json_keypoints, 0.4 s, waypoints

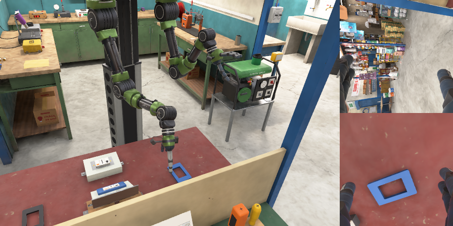R 644 -249 93, -1 0 -100, -86 51 0, 126, tips 0 -75 146, 12 74 146, -12 74 147. L 621 220 451, 97 0 -26, -26 0 -97, 126, tips 0 75 145, 12 -74 147, -12 -74 147. Base. Camera 1279 -858 921, -61 59 -54, 67 74 4
{"right": {"points": [644.9, -248.4, 212.5, 707.2, -285.7, 92.3, 581.1, -211.9, 92.8], "thumb": [0.0, -75.1, 145.6], "index": [11.5, 74.1, 146.4], "middle": [-11.5, 74.2, 146.6]}, "left": {"points": [505.4, 219.9, 481.9, 602.3, 220.4, 380.2, 640.2, 220.0, 521.3], "thumb": [0.0, 75.2, 145.4], "index": [11.5, -74.1, 146.5], "middle": [-11.5, -74.1, 146.5]}, "base": [0.0, 0.0, 0.000]}

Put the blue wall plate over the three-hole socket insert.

{"right": {"points": [689.1, -205.6, 202.5, 759.7, -223.7, 82.4, 618.1, -187.7, 82.6], "thumb": [0.0, -74.7, 145.8], "index": [11.5, 74.0, 146.4], "middle": [-11.5, 73.2, 147.2]}, "left": {"points": [505.2, 219.0, 482.4, 602.1, 219.5, 380.7, 640.0, 219.1, 521.8]}, "base": [0.5, 0.5, -0.001]}
